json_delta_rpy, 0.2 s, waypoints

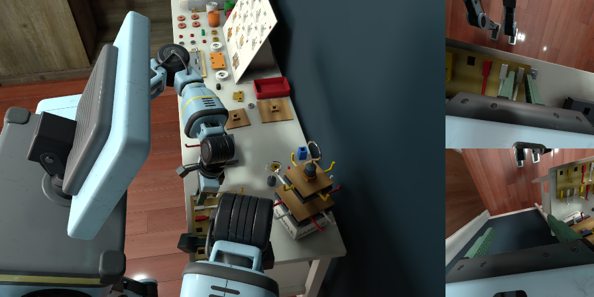R 388 -189 1182, 0 0 -100, 0 100 0, 110. L 325 210 886, -29 0 -96, 0 100 0, 23. Base. Camera 342 -451 1837, 6 66 -75, 99 -13 -3

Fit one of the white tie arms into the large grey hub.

{"right": {"position": {"x": -0.1, "y": -0.1, "z": 0.1}}, "left": {"position": {"x": 0.1, "y": -0.1, "z": -4.0}, "rotation": {"roll": -0.3, "pitch": -0.6, "yaw": -0.5}, "grip": 0.00}, "base": {"forward": 0.2, "left": -0.6, "turn_left": 0.0}}
